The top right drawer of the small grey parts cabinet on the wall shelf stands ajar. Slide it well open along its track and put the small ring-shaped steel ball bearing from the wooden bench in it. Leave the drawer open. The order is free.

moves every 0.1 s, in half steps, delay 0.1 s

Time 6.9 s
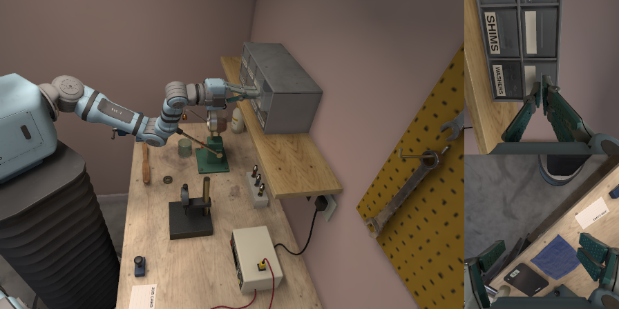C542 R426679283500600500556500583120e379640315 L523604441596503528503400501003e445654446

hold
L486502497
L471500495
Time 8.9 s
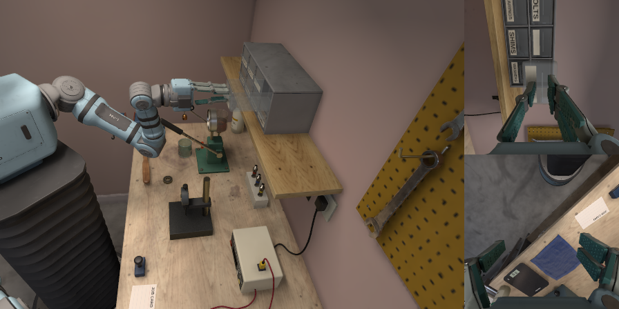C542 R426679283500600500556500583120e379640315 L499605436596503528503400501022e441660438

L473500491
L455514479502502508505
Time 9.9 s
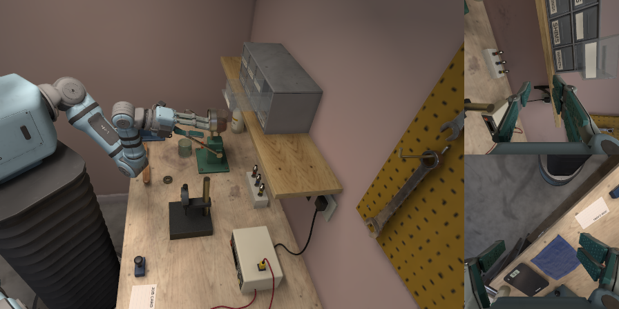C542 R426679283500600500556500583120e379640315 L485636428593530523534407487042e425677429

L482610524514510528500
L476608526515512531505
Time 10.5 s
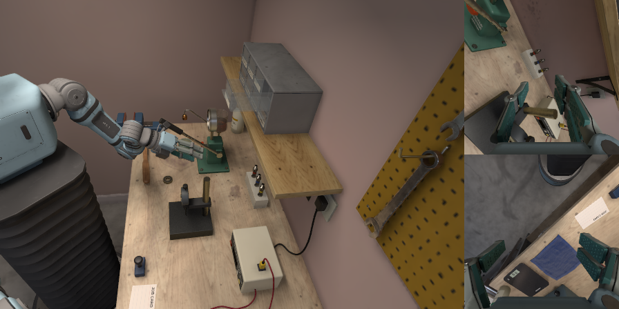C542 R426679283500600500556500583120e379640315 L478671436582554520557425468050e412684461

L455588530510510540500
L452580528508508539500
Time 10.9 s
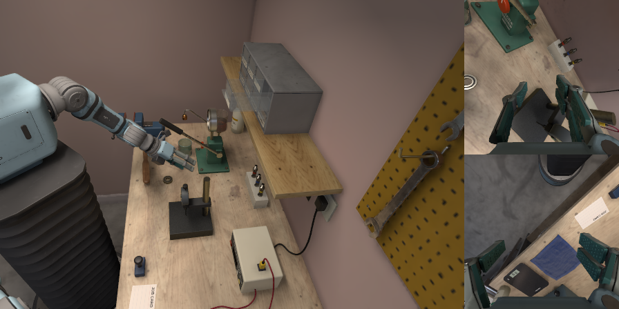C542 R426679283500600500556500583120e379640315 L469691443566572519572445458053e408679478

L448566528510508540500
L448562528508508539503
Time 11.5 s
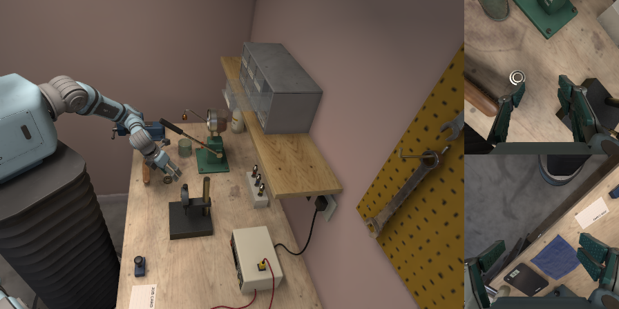C542 R426679283500600500556500583120e379640315 L452711452534591522583482447061e404670491

L466528524505502524500
L478516515503500515500
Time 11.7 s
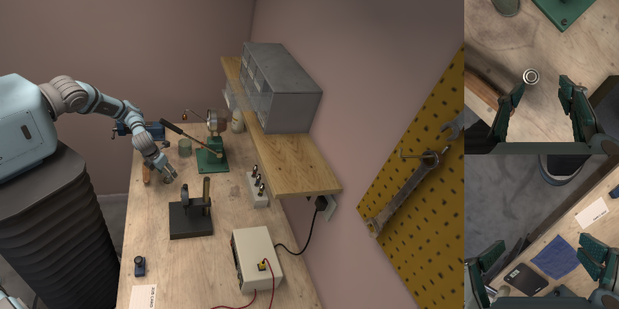C542 R426679283500600500556500583120e379640315 L447716456524594524583493444064e404668494

hold
hold
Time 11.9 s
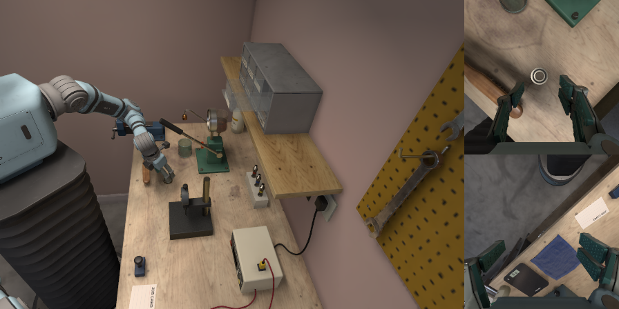C542 R426679283500600500556500583120e379640315 L445718458518595525583499444064e404667495

hold
hold
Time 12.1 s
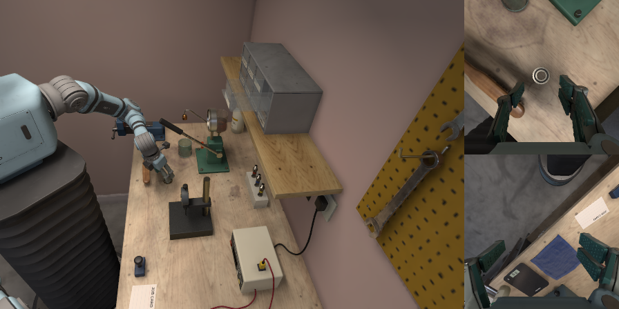C542 R426679283500600500556500583120e379640315 L444719458517595526583500444064e404667495

L506514510503500499497
L511528520504500498500
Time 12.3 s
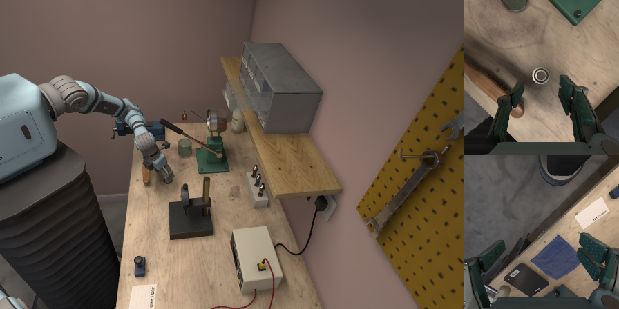C542 R426679283500600500556500583120e379640315 L444719458517595526583500444064e404667495

L512536523504500498494
L511536522502500497491
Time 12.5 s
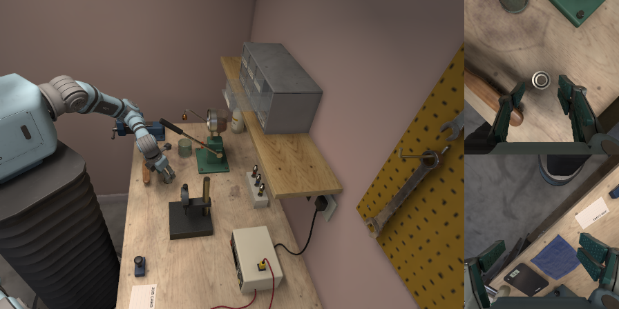C542 R426679283500600500556500583120e379640315 L446722461518595527583501444059e403667495

L507532516502500497500
L506526510
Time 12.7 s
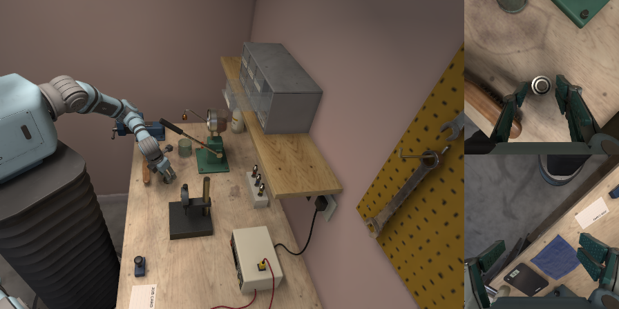C542 R426679283500600500556500583120e379640315 L447726463518594528583500445052e401668495

L502516504
hold
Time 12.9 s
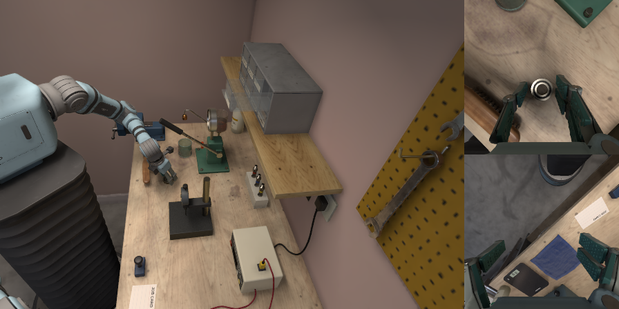C542 R426679283500600500556500583120e379640315 L448729464519594528583500445052e400670494

hold
L500500500500502500460
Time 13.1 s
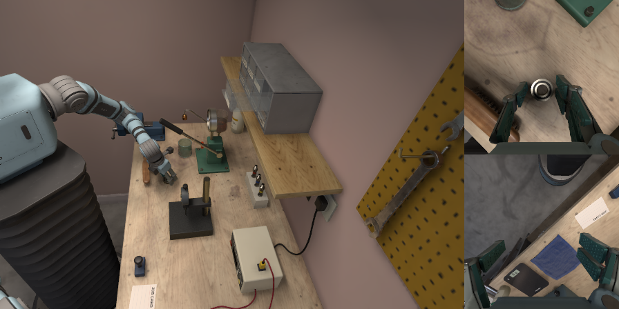C542 R426679283500600500556500583120e379640315 L447729464519594528583500444052e399670494

L500500500500502500460
L500500500500500500460
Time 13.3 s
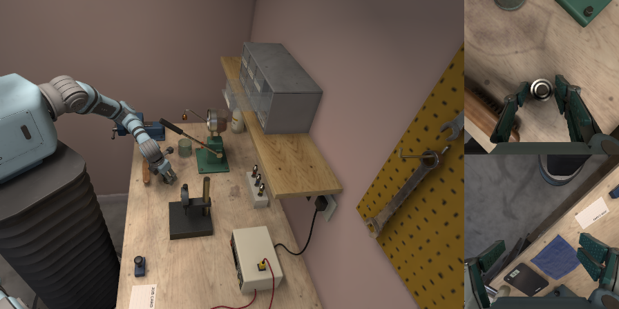C542 R426679283500600500556500583120e379640315 L448729464519594528583500444043e399670494

L499500502500500500490
L500500500500500500490
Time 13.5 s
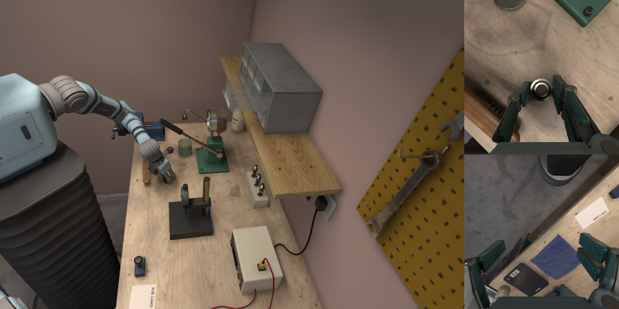C542 R426679283500600500556500583120e379640315 L448729464519594528583500444041e399670494

L500500500500500500490
hold
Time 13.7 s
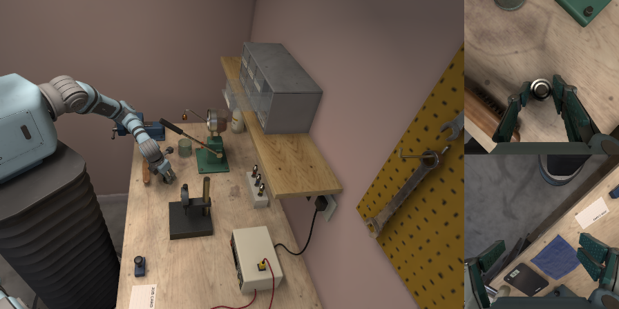C542 R426679283500600500556500583120e379640315 L447729464519594528583500444041e399670494

hold
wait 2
L498482495
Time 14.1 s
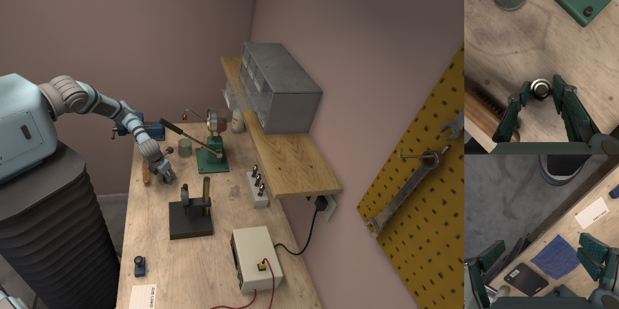C542 R426679283500600500556500583120e379640315 L447729464519594528583500444041e399670494

L501464487501500498500
L519446474500500488500
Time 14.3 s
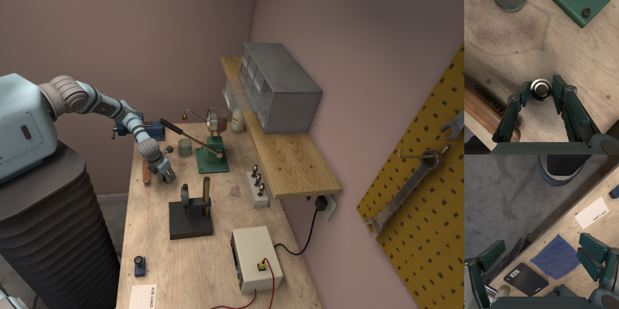C542 R426679283500600500556500583120e379640315 L447727463520594528583499444041e400669495

L541438464498502478500
L566436457499504469500
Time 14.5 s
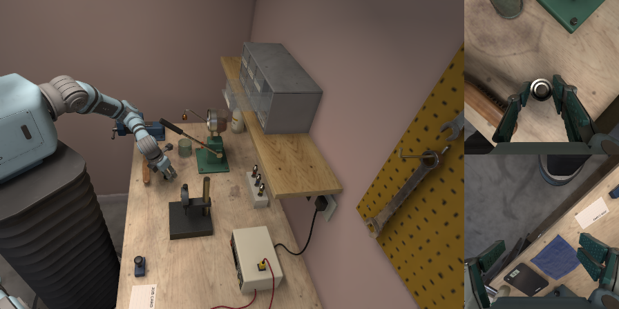C542 R426679283500600500556500583120e379640315 L450721460525593528582495444041e402669494

L580438456502504464500
L584434453501504462500
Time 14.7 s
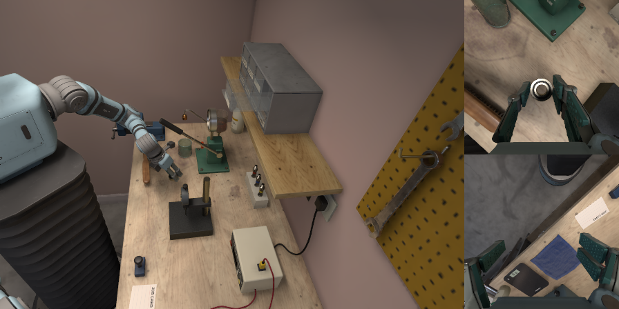C542 R426679283500600500556500583120e379640315 L458714455535590527581486442041e404671491

L581430454501502462500
L577424457503500463500
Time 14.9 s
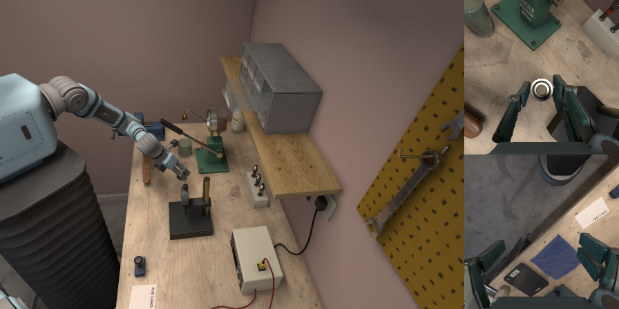C542 R426679283500600500556500583120e379640315 L466707451547584527577476442041e406676484

L574420459504498465500
L569414459504498468500
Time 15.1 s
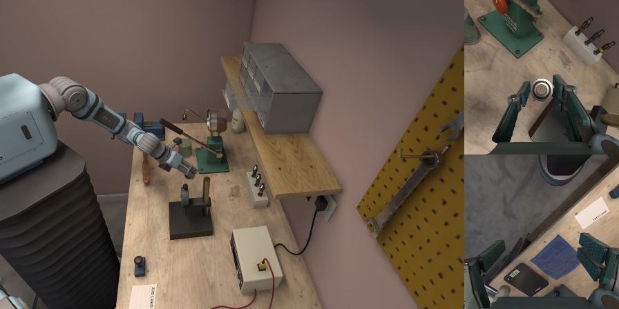C542 R426679283500600500556500583120e379640315 L474699446556578528574467442041e409680476

L564410460503496470500
L558408459503494474500
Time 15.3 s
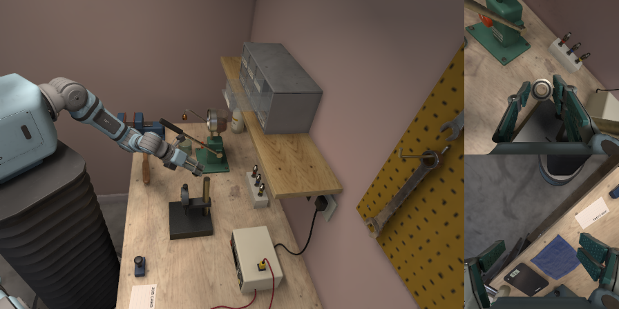C542 R426679283500600500556500583120e379640315 L481690442563571529571460442041e413682466

L556404458501492478500
L550404457499492481500
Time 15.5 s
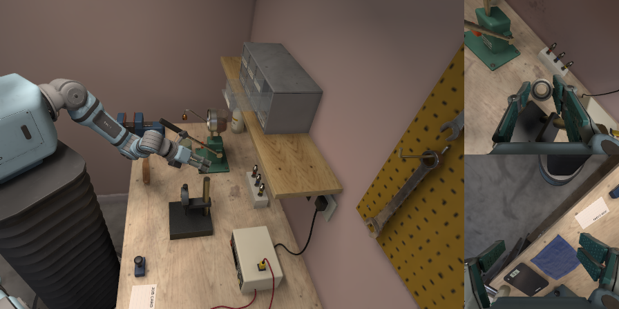C542 R426679283500600500556500583120e379640315 L487681438568566532569455444041e417683456

L545402457500494484500
L541402456499496486500
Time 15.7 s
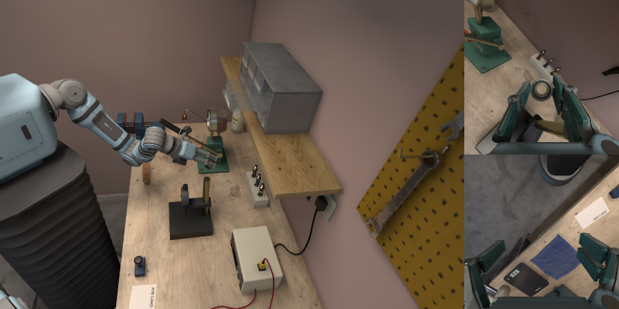C542 R426679283500600500556500583120e379640315 L493671433571562533569451446041e422680446

L539402455498496487500
L536400453496498491500
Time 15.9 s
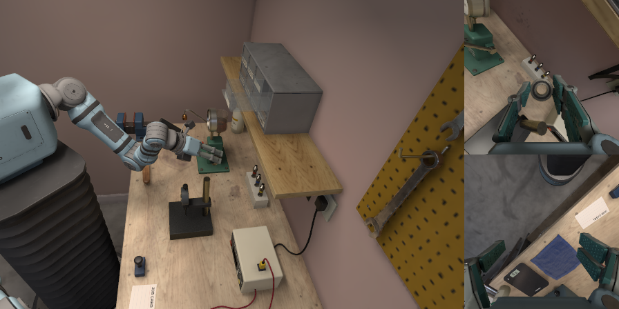C542 R426679283500600500556500583120e379640315 L497661429573560534567448448041e427676436

L532400456497498494500
L529398457497500494500
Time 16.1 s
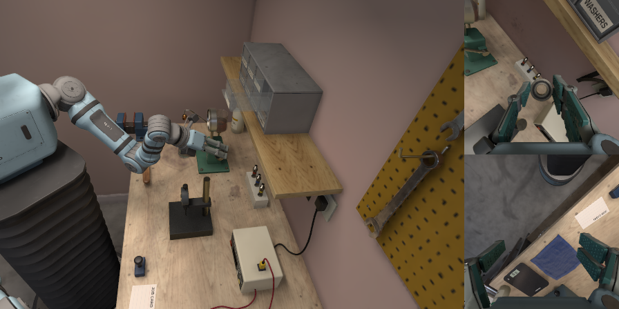C542 R426679283500600500556500583120e379640315 L501650424573559534567446449041e432669426

L528396458495502493500
L527392460494504494500
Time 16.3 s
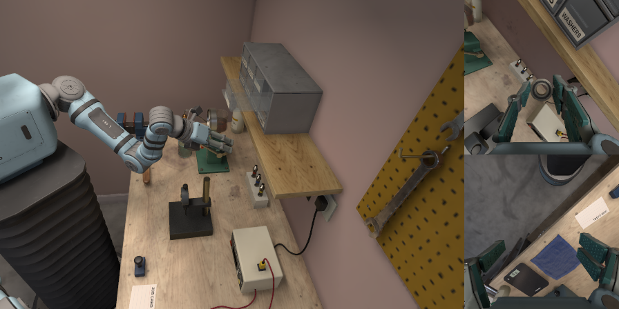C542 R426679283500600500556500583120e379640315 L504640420574558534567444450041e436661419

L524394465495504497500
L523390472495504497500
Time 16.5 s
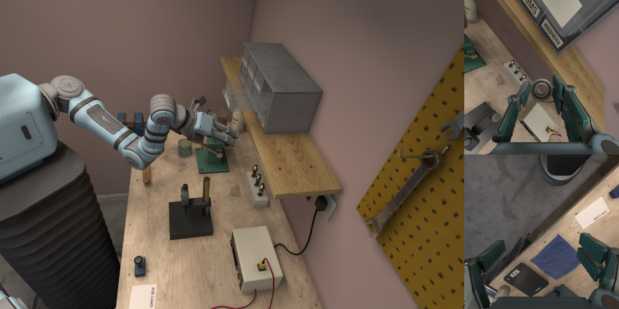C542 R426679283500600500556500583120e379640315 L507629416575558533566443451041e440651414

L520388477495504497500
L520388486494504499500
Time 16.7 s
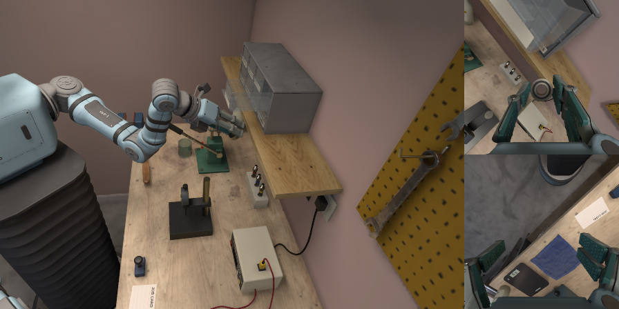C542 R426679283500600500556500583120e379640315 L509617413575559531566442452041e442640410

L518388496493504501500
L517390514489504503500
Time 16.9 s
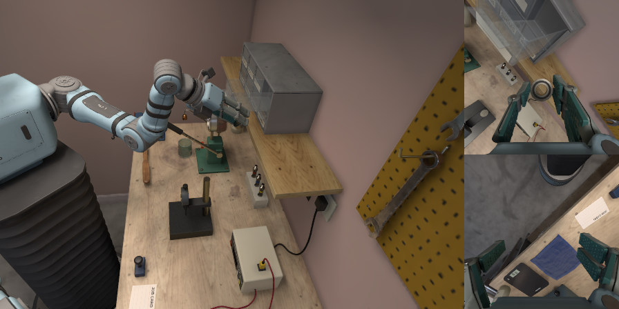C542 R426679283500600500556500583120e379640315 L511606411574560530566442452041e444628408

L514398536487502506500
L512414564485500514500
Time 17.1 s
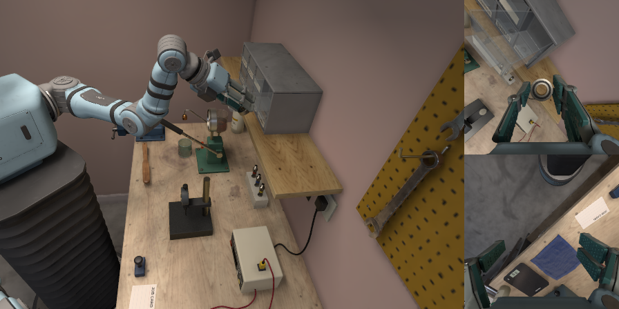C542 R426679283500600500556500583120e379640315 L513595413573563527567442454041e444614410

L509438586485498519500
L504468599483498522500
